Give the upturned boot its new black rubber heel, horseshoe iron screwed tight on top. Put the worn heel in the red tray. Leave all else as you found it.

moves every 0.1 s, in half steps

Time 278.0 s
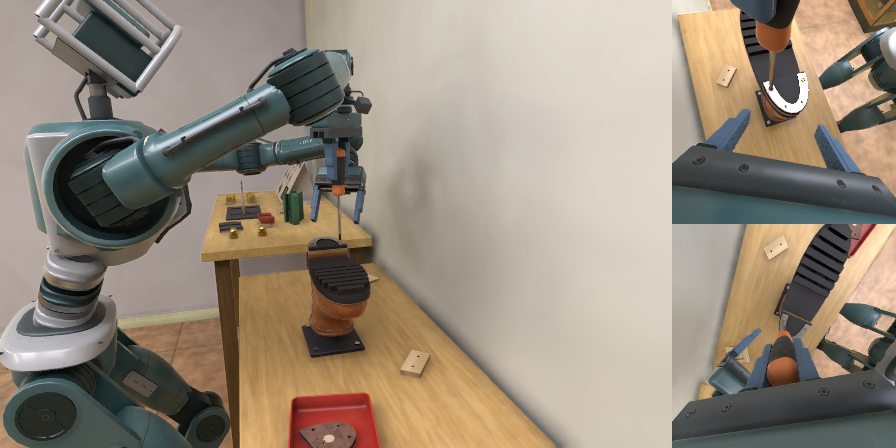C513 R495530476500600500428500430027e485490403 L493557492482582445405499530090e436524555

R500504500498614500500
R502504500498610502500
R502504500500574502500
R500504500500534500500
R500504500
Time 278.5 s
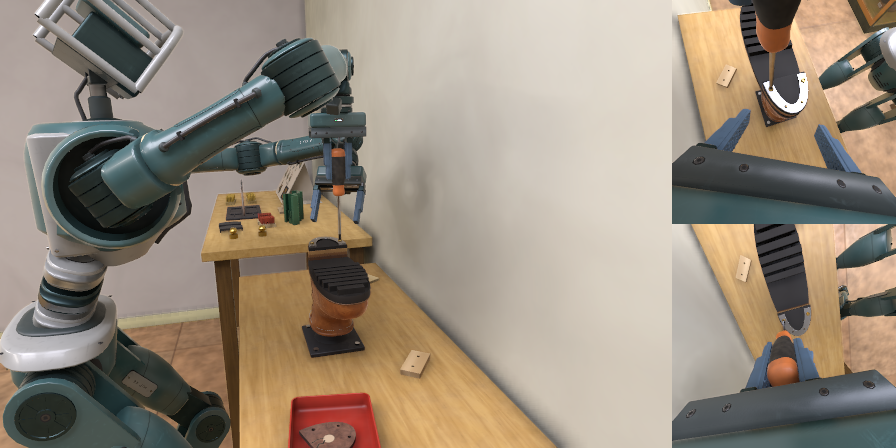C513 R495530476500600500401500483027e484487403 L493557491482582445405499530090e436524555

hold
R502504500500512500500e496492499
R502504500500544500500
R500504500500572500500
R500504500500560500500
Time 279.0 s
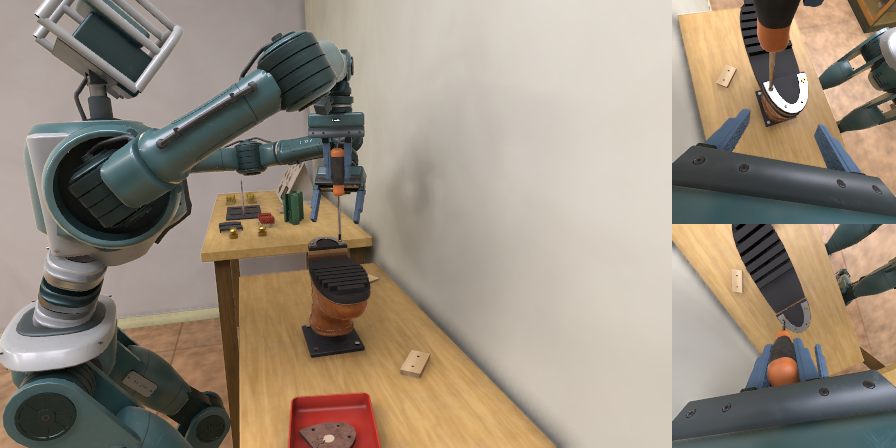C513 R495530476500600500401500513027e483485402 L493557491482582445405499530090e436524555

hold
hold
hold
R502502500500496500500 L501478508494500501460
R502500500500488500500 L504456515488500504500
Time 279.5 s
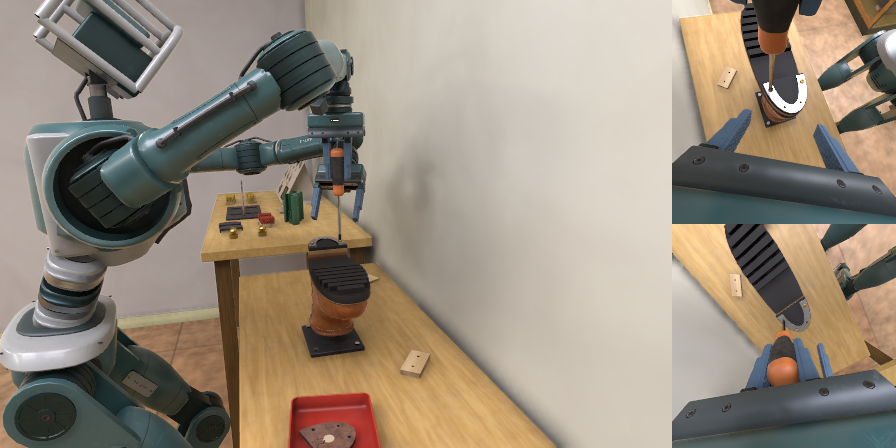C513 R495530476500600501401500515027e483485402 L493554492481580443405500530083e436524555

R500496500500484500500 L506432525483500505500
R500490500500486500500 L506420527479500507500
R500486500500492500500 L505414530479500507500
R500484502502500500500 L504414528479500507500
R499484506508524499500 L504426524481500505500
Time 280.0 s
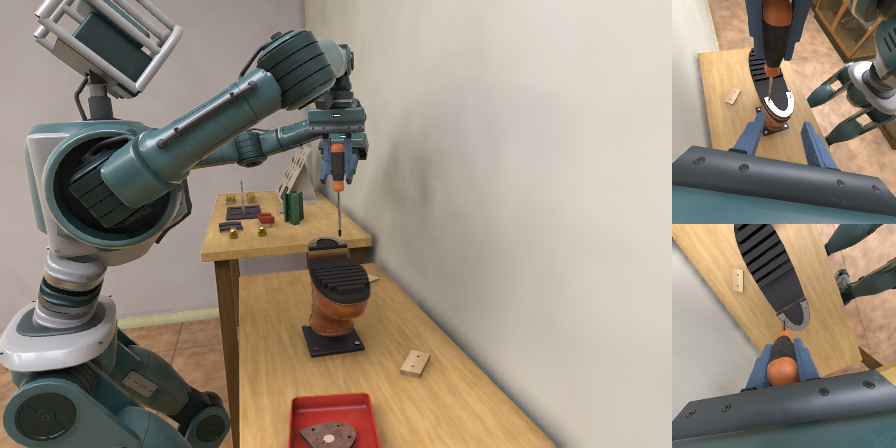C513 R495527477500600501400500509027e483484403 L494533500477567430405500530050e437518554

R498486510516550498500 L503438518485500504500
R496490515520562497500e488484474 L499460508488500504500
R497492517522564499500 L498478500
R495494519523562503500 L500492498
R495498521525562504500
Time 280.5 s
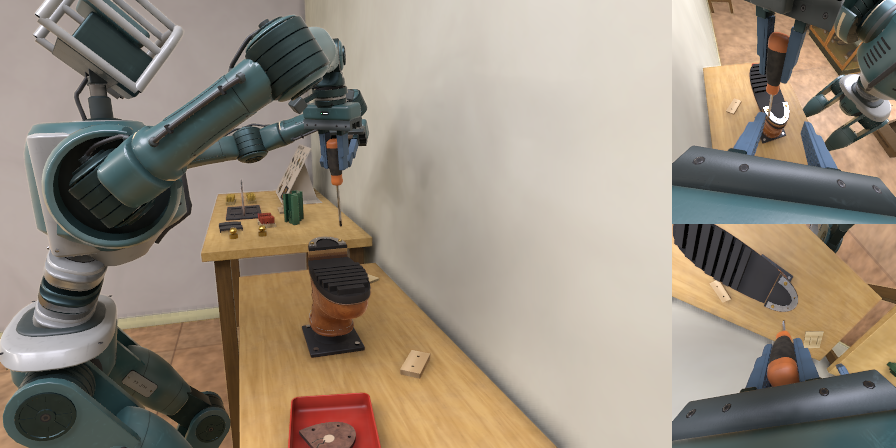C513 R494525481505598519419493559027e480482397 L494526501476562425405500530050e437515553

R495498521525562506500
R493498521526562510500
R493498519526560512500
R495500519527560514500e489490481
R495500519527560516500
